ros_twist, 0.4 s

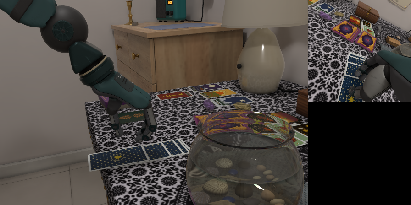R 564 -317 50, 6 23 -97, 60 -78 -15, 26, tips 15 26 124, 21 68 125, 4 67 125. Base. Camera 217 -718 290, 69 65 -32, 67 -74 -6

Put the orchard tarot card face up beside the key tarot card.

twist: {linear: {x: 0.000, y: 0.000, z: 0.000}, angular: {x: 0.00, y: 0.00, z: 0.00}}
gripper: {position: 0.026}
thumb: {thumb_x: 0.000, thumb_y: 0.000, thumb_z: 0.000}
index: {index_x: 0.000, index_y: 0.000, index_z: 0.000}
middle: {middle_x: 0.000, middle_y: 0.000, middle_z: 0.000}
cmd_vel: {linear: {x: -0.020, y: 0.000}, angular: {z: 0.000}}
